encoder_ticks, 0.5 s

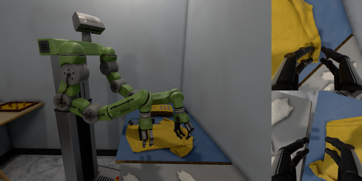R joints -7 -26 78 63 117 151 6, 460 -151 102, 3 0 -100, -47 88 -1, 45, tips 18 -31 147, 18 30 146, -18 31 146, -18 -31 146. L joints -19 34 23 50 147 108 -43, 679 -12 87, 28 -12 -95, 84 -44 30, 21, tips 18 18 146, 18 -18 146, -18 -18 146, -18 18 147. Torso joints 674. Base. Camera 601 -816 563, -27 93 -24, 96 28 -1
1966,1754,2940,2766,3383,3763,2121,45,18,-31,147,18,30,146,-18,31,146,-18,-31,146,1835,2433,2304,2618,3720,3275,1557,21,18,18,146,18,-18,146,-18,-18,146,-18,18,147,674,0,0,2048

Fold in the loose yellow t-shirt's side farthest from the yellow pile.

1919,1666,2988,2781,3398,3746,2227,45,18,-31,147,18,31,146,-18,31,146,-18,-31,146,1828,2601,2155,2484,3782,3113,1711,20,18,19,146,18,-18,146,-18,-18,146,-18,19,147,671,0,0,2048
